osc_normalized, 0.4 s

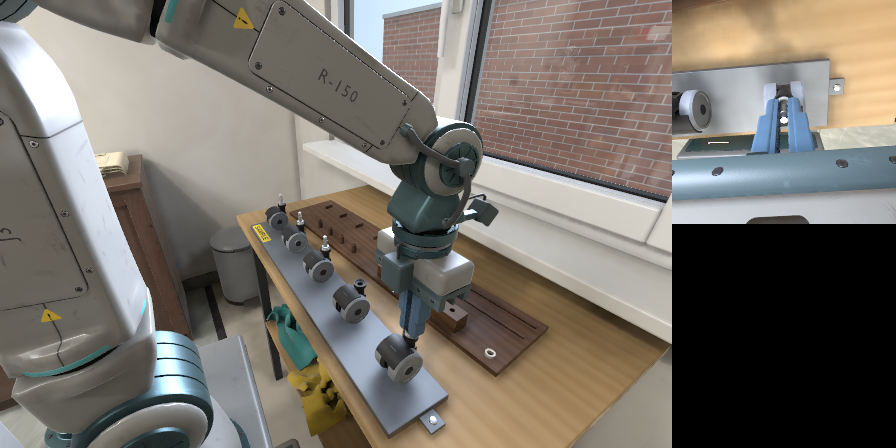R 373 -37 99, 0 0 -100, 6 -100 0, 7. Camera 161 -264 407, 37 80 -47, 90 -43 -3

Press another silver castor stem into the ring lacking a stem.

[0.000, -0.002, -0.035, 0.000, 0.000, 0.000, 1.00]
